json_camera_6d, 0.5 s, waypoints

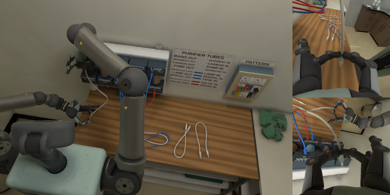R -297 -142 1070, -26 49 83, -95 0 -30, 0, tips 0 -10 129, 23 77 145, 0 6 131, -23 77 145. L -321 126 1287, 87 46 16, -27 73 -62, 1, tips 0 12 129, 23 -89 140, 0 -7 131, -23 -82 144. Base. Camera 1329, 2 -56 -83
{"right": {"position": [-0.297, -0.142, 1.070], "rotation": [0.148, 0.873, -0.464, -0.953, 0.001, -0.303], "gripper": 0.000, "thumb": [0.000, -0.010, 0.129], "index": [0.023, 0.077, 0.145], "middle": [0.000, 0.006, 0.131], "ring": [-0.023, 0.077, 0.145]}, "left": {"position": [-0.321, 0.126, 1.287], "rotation": [0.409, -0.495, -0.767, -0.275, 0.734, -0.621], "gripper": 0.001, "thumb": [0.000, 0.012, 0.129], "index": [0.023, -0.089, 0.140], "middle": [0.000, -0.007, 0.131], "ring": [-0.023, -0.082, 0.144]}, "base": [0.000, 0.000, 0.000]}

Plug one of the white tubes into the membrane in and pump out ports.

{"right": {"position": [-0.236, -0.113, 1.100], "rotation": [0.074, 0.880, -0.470, -0.963, -0.060, -0.264], "gripper": 0.000, "thumb": [0.000, 0.009, 0.114], "index": [0.023, 0.077, 0.145], "middle": [0.000, -0.024, 0.104], "ring": [-0.023, 0.077, 0.146]}, "left": {"position": [-0.347, 0.036, 1.273], "rotation": [0.419, 0.062, -0.906, -0.566, 0.798, -0.207], "gripper": 0.000, "thumb": [0.000, 0.001, 0.122], "index": [0.023, -0.089, 0.140], "middle": [0.000, 0.009, 0.120], "ring": [-0.023, -0.082, 0.144]}, "base": [0.000, 0.000, 0.000]}
